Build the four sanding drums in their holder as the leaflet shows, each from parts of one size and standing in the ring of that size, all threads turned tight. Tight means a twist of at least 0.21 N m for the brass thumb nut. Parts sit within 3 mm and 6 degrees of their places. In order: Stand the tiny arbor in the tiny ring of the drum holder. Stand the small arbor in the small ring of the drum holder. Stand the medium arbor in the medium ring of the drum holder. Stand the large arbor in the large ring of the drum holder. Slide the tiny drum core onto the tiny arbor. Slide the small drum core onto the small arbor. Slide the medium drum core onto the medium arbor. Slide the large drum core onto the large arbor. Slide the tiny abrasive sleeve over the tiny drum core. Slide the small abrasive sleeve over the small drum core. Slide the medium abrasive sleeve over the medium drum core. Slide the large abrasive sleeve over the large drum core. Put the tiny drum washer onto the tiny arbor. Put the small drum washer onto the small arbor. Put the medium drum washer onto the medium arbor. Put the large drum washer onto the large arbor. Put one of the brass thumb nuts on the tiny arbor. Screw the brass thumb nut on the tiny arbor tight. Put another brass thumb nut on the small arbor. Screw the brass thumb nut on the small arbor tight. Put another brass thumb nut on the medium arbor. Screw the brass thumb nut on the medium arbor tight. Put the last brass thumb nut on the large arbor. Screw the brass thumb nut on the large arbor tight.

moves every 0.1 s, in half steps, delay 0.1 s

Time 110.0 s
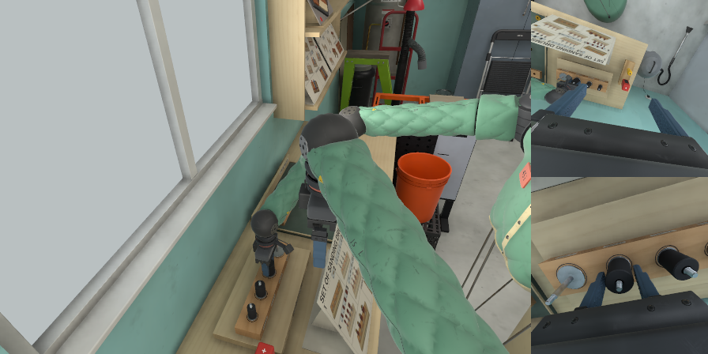C536 R486744440500600500469500405055e573647525 L519624360500600500474500403110e563600246

hold
hold
R503484503
R503466503
R503442501
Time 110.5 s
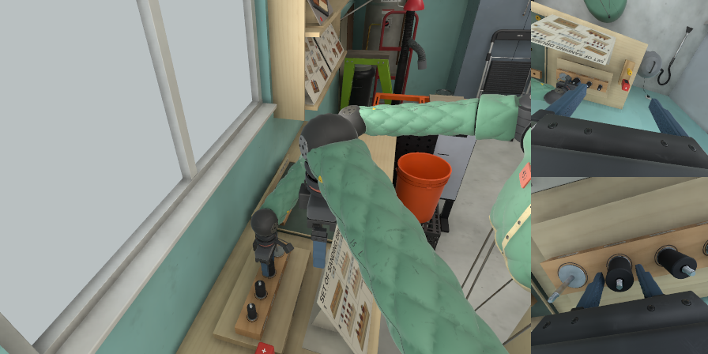C536 R486741440500600500469500405055e573646525 L519625360500600500474500403110e563600246

R506430504
R509438526501502502500
R517460554501502502517
R521476578501502502500
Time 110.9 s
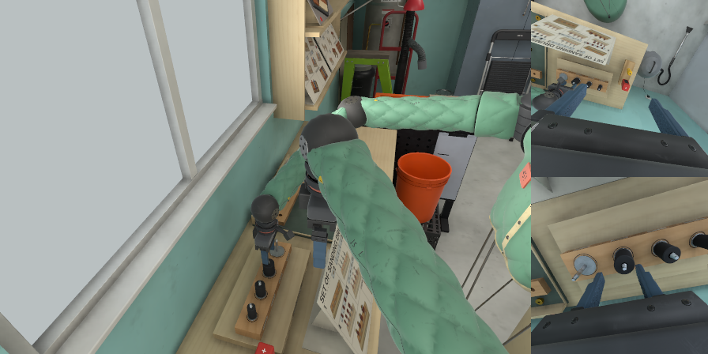C536 R488729444499600500468500405055e574640530 L519625360500600500474500403110e563600246

R524484596501504502500
R528492605501504502500
R530496605501504502500
R529496601502504504500
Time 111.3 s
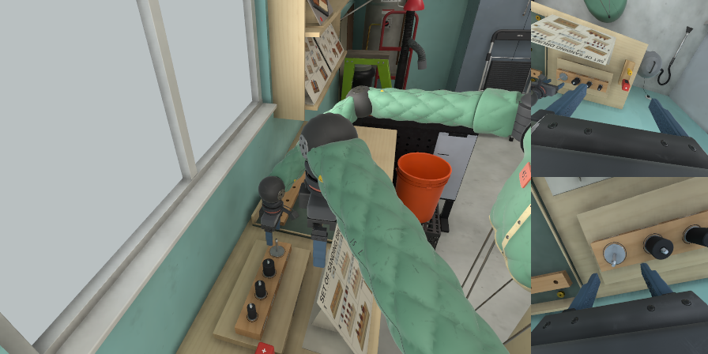C536 R493727464497600501466500406072e584636544 L519624360500600500474500403110e563600246

R529496603502504504500e549496553
R529498601501504502500e547494547
R529498603502504504500
R531500602502506504500
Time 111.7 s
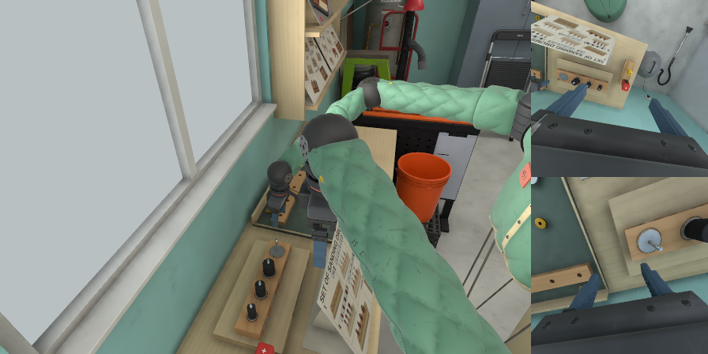C536 R499727487495600502463500407072e597634558 L519625360500600500474500403110e563601246

R531502602501506502500
R533504601501504502500
R538506601502504504500
R539510601502504504500e555500535
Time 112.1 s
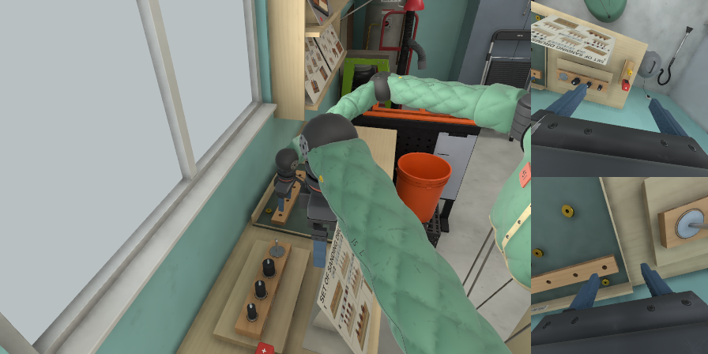C536 R505728509493600503460500409072e611633570 L519624360500600500474500403110e563601246

R541512600502504504500e550500530
R542512597502504504500
R545516598503506503500
R546518596
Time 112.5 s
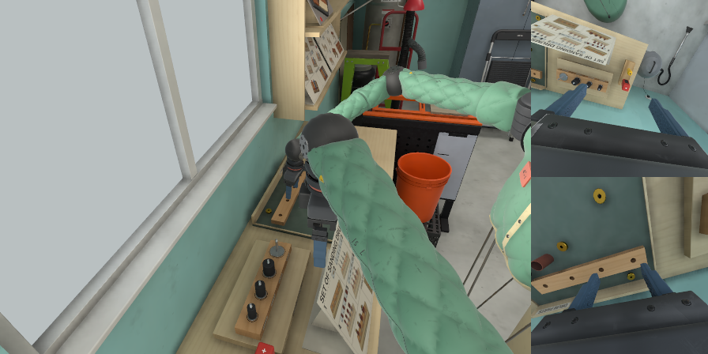C536 R514731531490599504457500410072e626633579 L519624360500600500474500403110e563600245

R545518594502504504500
R545518594502506504500
R547520593502504504500e542502517
R549520592502504504500
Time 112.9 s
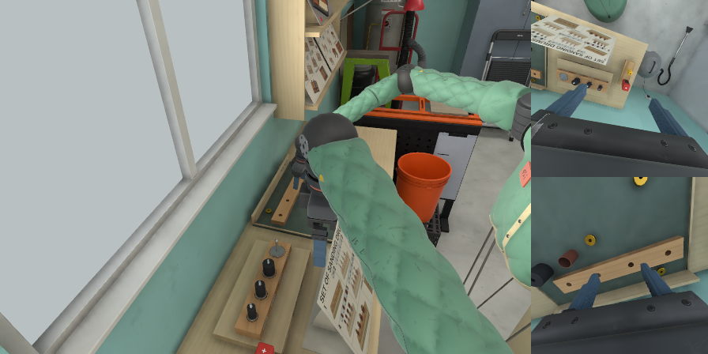C536 R524736552488599506453500412072e641634585 L519624360500600500474500403110e563601245

R546518591502504504500
R546518591503504503500
R547520593503506503500
R547518593502506504500
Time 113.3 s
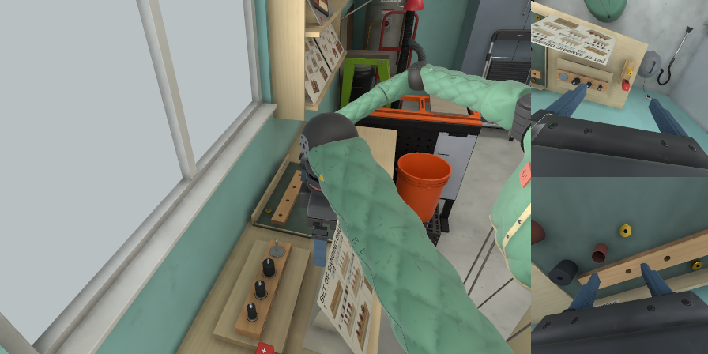C536 R534741572486599508451500413072e654633590 L519624360500600500474500403110e563601246

R546518591501504502500e531500506
R545518583503504503500
R540514576503504503500
R536512567501504502500
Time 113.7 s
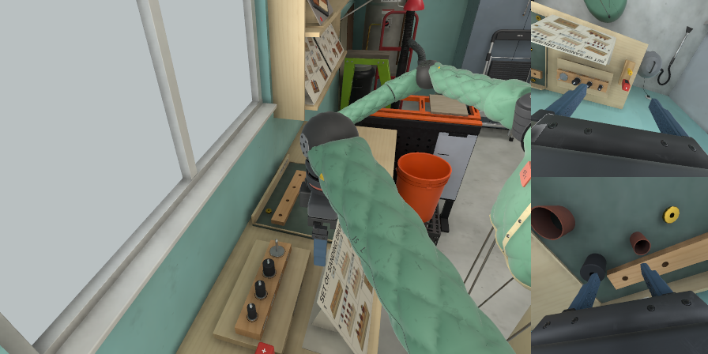C536 R544746592484598510447500415072e665633592 L519624360500600500474500403110e563601246

R524506551502504504500
R520506537
R514502522503502501500
R507498510
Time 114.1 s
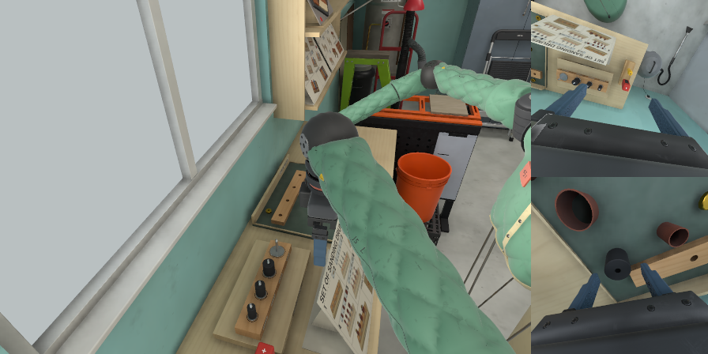C536 R549748603483598511446499416072e670634593 L519624360500600500474500403110e563601246

hold
hold
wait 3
R502494495
R501494493
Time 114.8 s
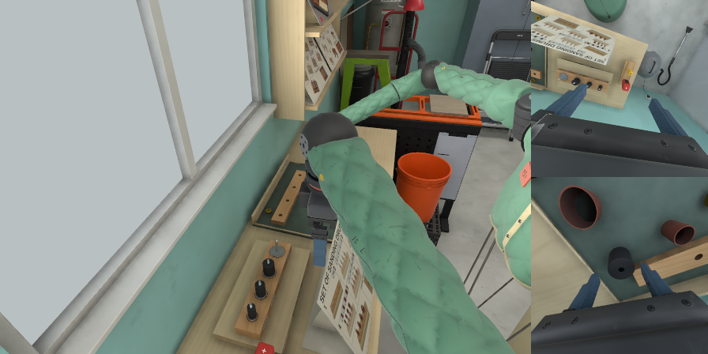C536 R549748604483598511445500416072e671634593 L519624360500600500474500403110e563601246

hold
hold
hold
R497510499
R496526500
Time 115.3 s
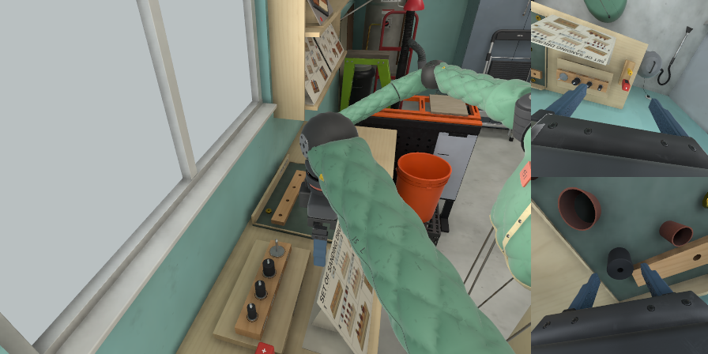C536 R549748604483598511445500416072e671634593 L519624360500600500474500403110e563601246

R494536501
R493538503
R494532502e466516491
R498518501e466510493
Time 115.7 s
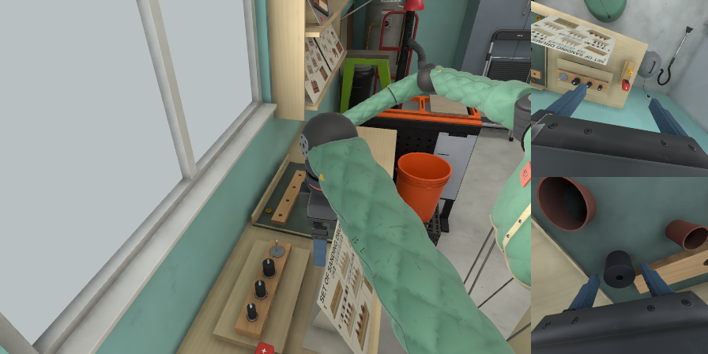C536 R547756604483598511445500416072e666637592 L519624360500600500474500403110e563601246

R499506498
hold
R504496498
R504496498500500500471
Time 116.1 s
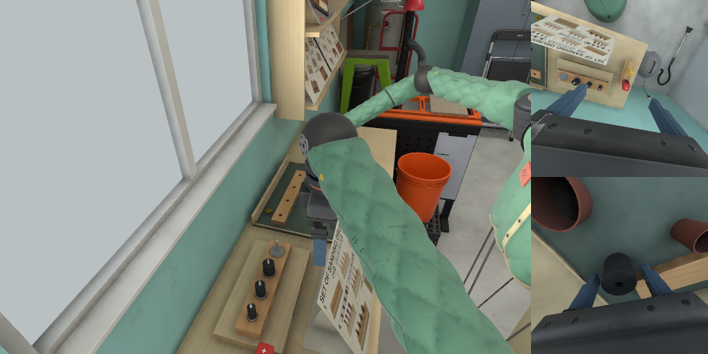C536 R546759605483598511445500416072e664638591 L519624360500600500474500403110e563601246

hold
hold
hold
hold
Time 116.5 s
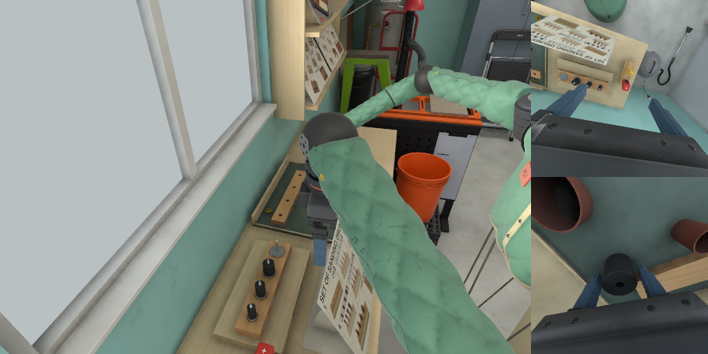C536 R547759605483598511445500416062e664638591 L519624360500600500474500403110e563601246

hold
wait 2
R501488497501500502490
R501476497
R501458493
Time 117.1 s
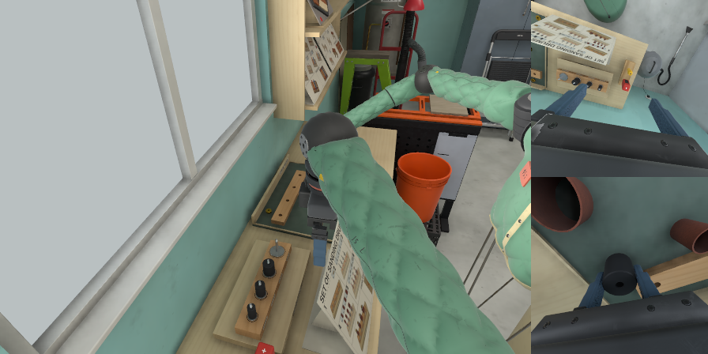C536 R547758605482598511445500416050e665638591 L519624360500600500474500403110e563601246

R500442485
R498428466500498500500
R497420443499496498500
R494422422499496498500
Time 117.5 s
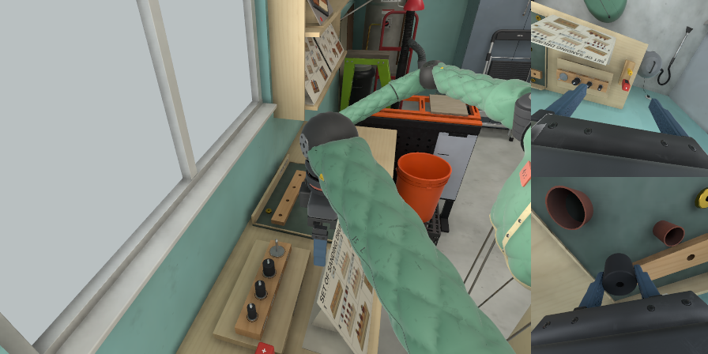C536 R546746600482598511446500416050e669634592 L519624360500600500474500403110e563601245

R493434409500496500500
R492446405500494500500e480490498
R492456401e472492497
R490458397500496500500e465494495
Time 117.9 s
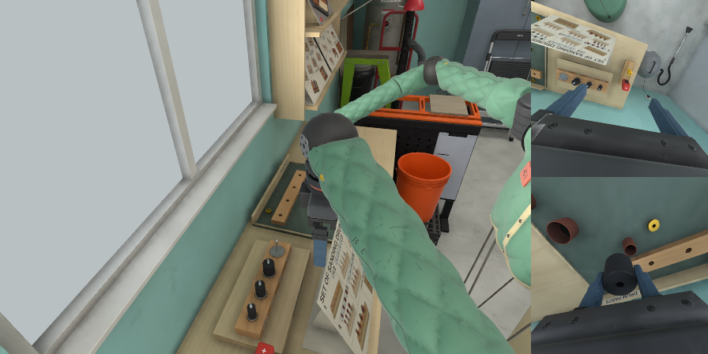C536 R544733580482598511449500414050e671630593 L519624360500600500474500403110e563601246

R491462395500494500500e463498494
R490464396e453500492
R485468395500496500500e443498490
R479472396500494500500
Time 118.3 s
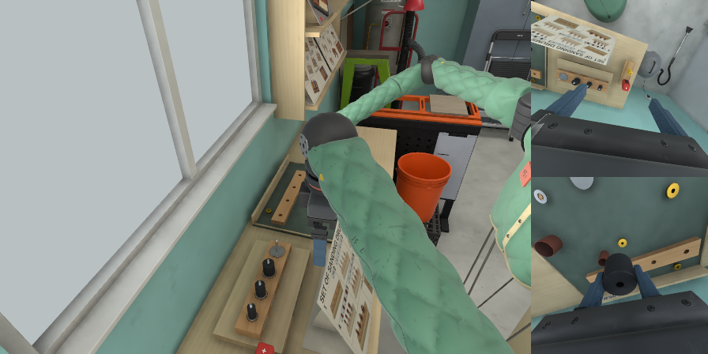C536 R542725558482598510452500412050e666628592 L519624360500600500474500403110e563601246

R474474396500494500500
R469476394498494501500
R462480399e413506475
R460484402500496500500e407502471
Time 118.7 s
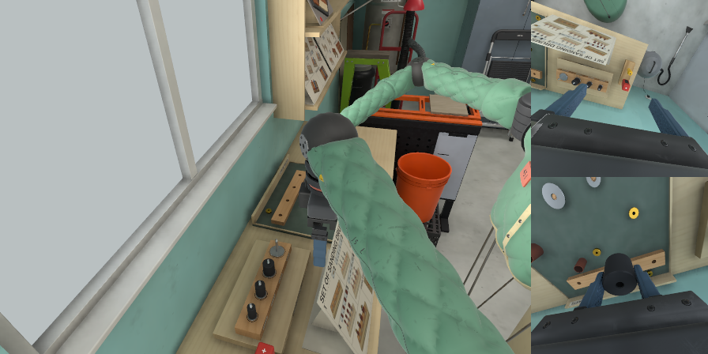C536 R535721535481598509456500410050e654629590 L519624360500600500474500403110e563601246

R456488404500494500500e402506464
R452492405500494500500e402512460
R447494403500496500500e397514453
R448496409500496500500e402514451
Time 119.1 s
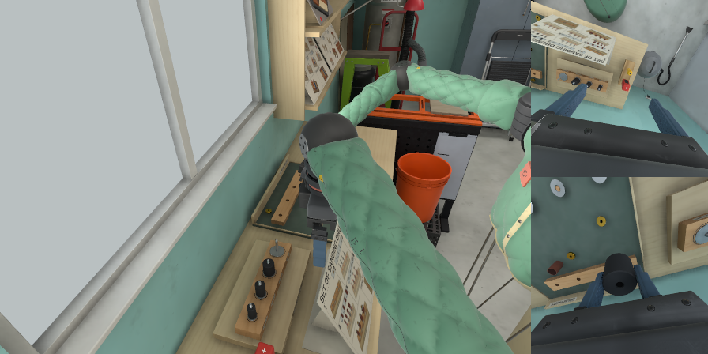C536 R524719514481598509459500409050e635629583 L519624360500600500474500403110e563600246

R447496408498494501500e403510446
R448496409498494501500
R445496408
R445498408500496500500
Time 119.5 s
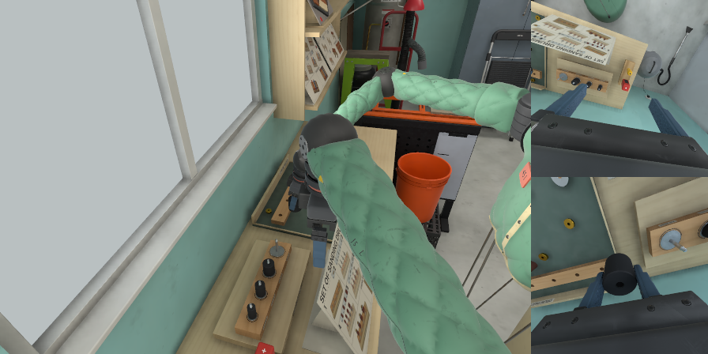C536 R512719493481598507462500407050e616631573 L519625360500600500474500403110e563601246

R448498411500494500500
R450502415501494502500
R455506421501496502500
R462512433498496501500
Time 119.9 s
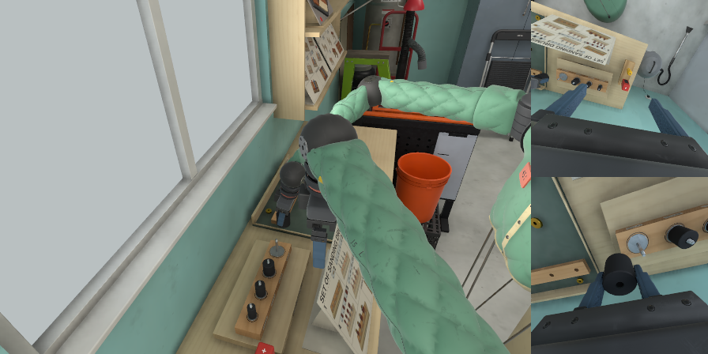C536 R501720476481598507465500406050e598633560 L519625360500600500474500403110e563601246

R473514453498496501500
R483518470
R494516485501498502500
R501508497
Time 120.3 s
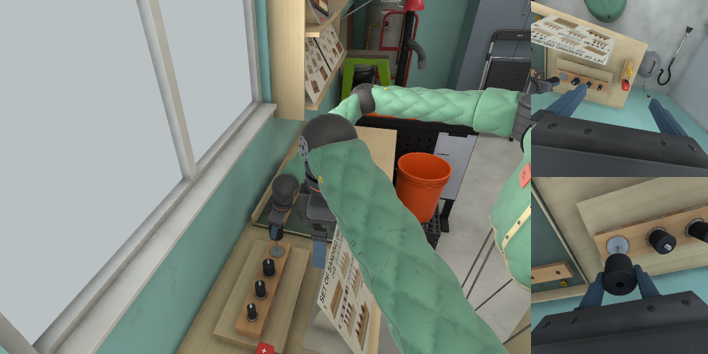C536 R494724464481598506468500405050e589637550 L519625360500600500474500403110e563601246

hold
R503496501
hold
hold
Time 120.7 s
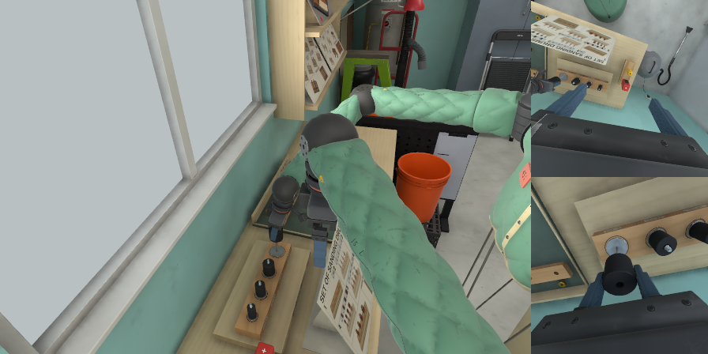C536 R494725464480598507468500405050e589637549 L519624360500600500474500403110e563601246

hold
R503498503
R503498507
hold
hold
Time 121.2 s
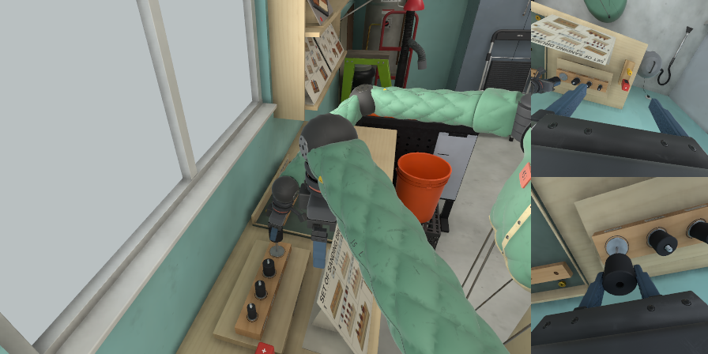C536 R494725464480598507468500405050e589637550 L519625360500600500474500403110e563601246

hold
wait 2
R504500498
R504504498
R504506500
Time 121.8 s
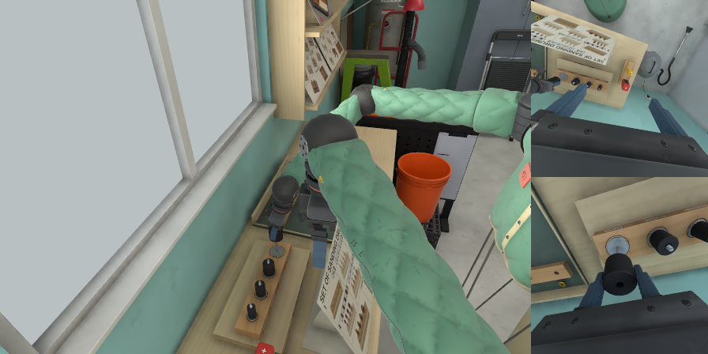C536 R494726464480598507468500405050e589638550 L519625360500600500474500403110e563601246

R503506501
R503508501
R503508501
R504508500
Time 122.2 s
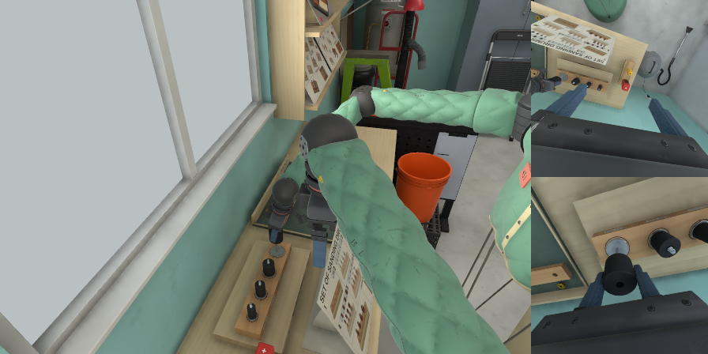C536 R494728464480598507468500405050e589639549 L519625360500600500474500403110e563601246

R504508500e490506487
R503508501
R503506501
R503508501
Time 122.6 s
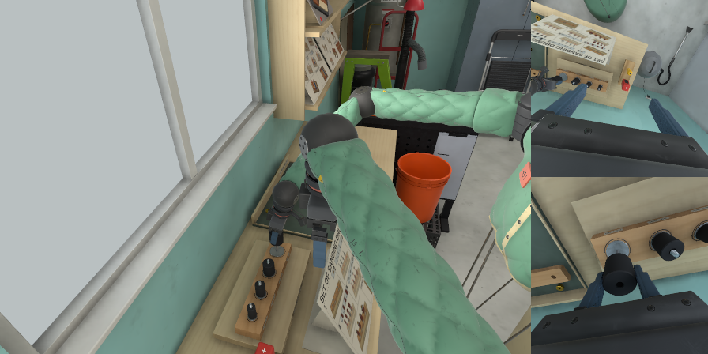C536 R494730464480598507468500405050e588639549 L519624360500600500474500403110e563600246

R503508501
R503508503
R503508503
R503508501
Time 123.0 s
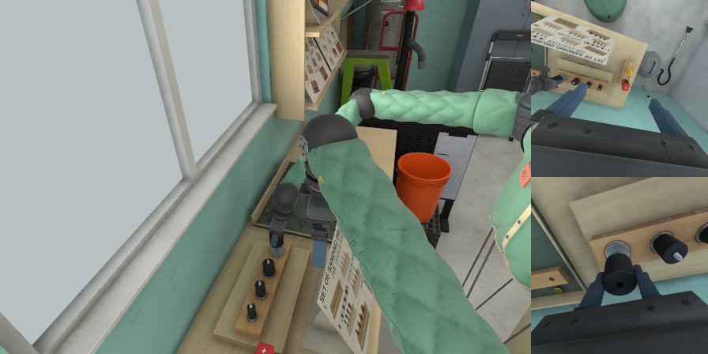C536 R494733464480598507468500405050e588641548 L519625360500600500474500403110e563600246

R503508501
R503506501
R503506501
R503508501
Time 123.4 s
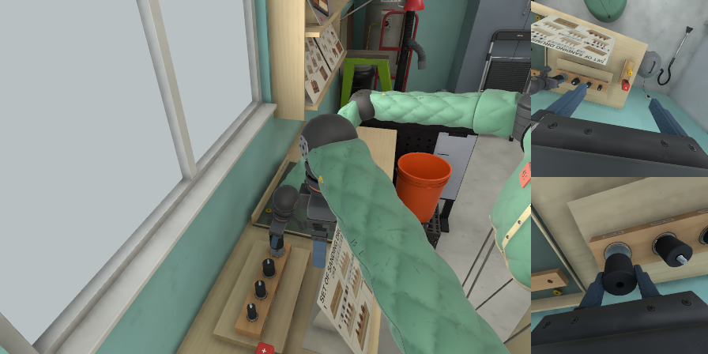C536 R494735464481598507468500405050e588642548 L519625360500600500474500403110e563600246

R503508503
R503508501
R503508501
R503508501
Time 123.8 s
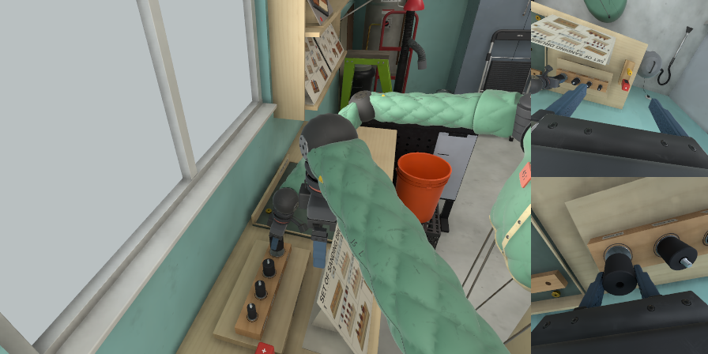C536 R494738464480598507468500405050e588643547 L519624360500600500474500403110e563600246

R503506501
R504508500
R503508503
R503508503
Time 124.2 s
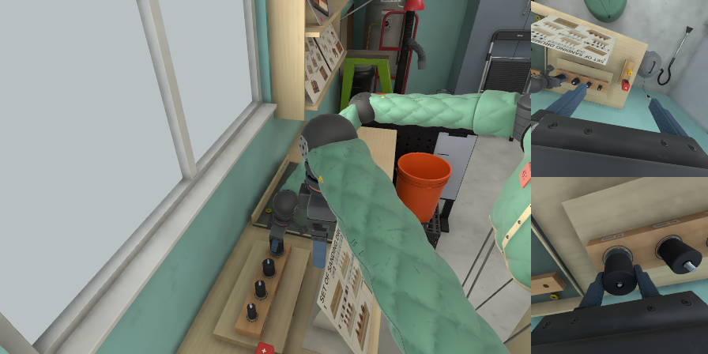C536 R494740464480598507468500405050e588644547 L519625360500600500474500403110e563600246

R503506501
R503508501
R503506501
R503504501
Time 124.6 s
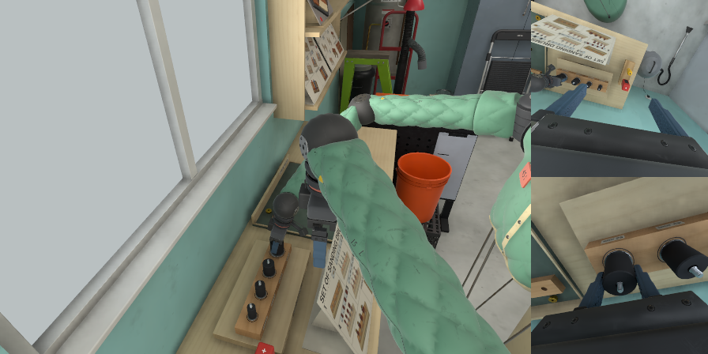C536 R494743464481598507468500405050e588646547 L519624360500600500474500403110e563600246

hold
R503500501
hold
hold
R503496501
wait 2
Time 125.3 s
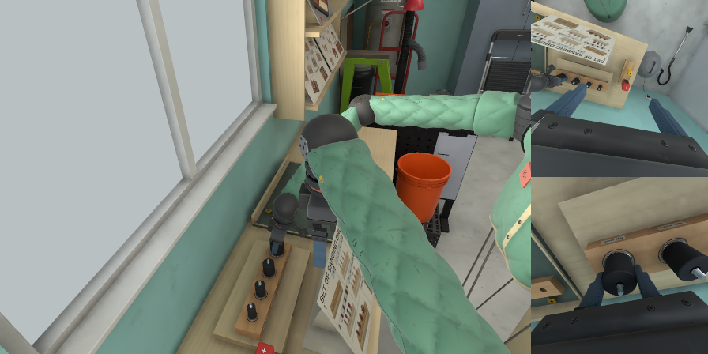C536 R494744464481598507468500405050e588646546 L519625360500600500474500403110e563600246

hold
R503498501500500500515
hold
hold
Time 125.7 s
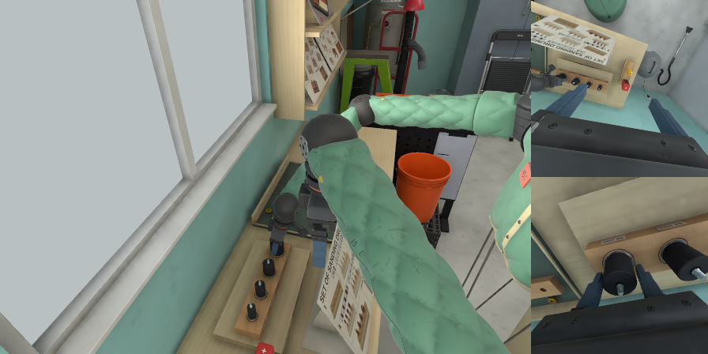C536 R494744464481598507468500405064e588646546 L519624360500600500474500403110e563600246

hold
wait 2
R503480501
R503462501
R503438501
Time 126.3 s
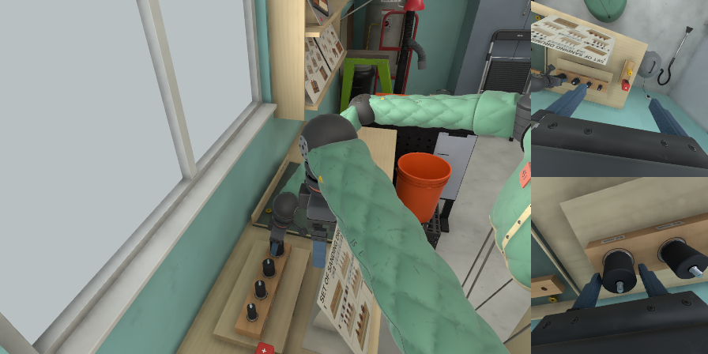C536 R494741464481598507468500405065e588646547 L519625360500600500474500403110e563600246

R505428507
R514444527
R522470551499500498486
R534492579498500496500
